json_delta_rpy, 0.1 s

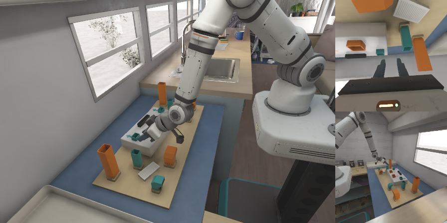R 608 242 150, 75 -6 -66, 7 100 -1, 32. Camera 315 735 628, 28 -79 -55, -95 -30 -6

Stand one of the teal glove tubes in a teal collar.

{"arm": {"position": {"x": -2.1, "y": 15.4, "z": -4.6}, "rotation": {"roll": 0.2, "pitch": -0.4, "yaw": 0.3}, "grip": 0.53}}
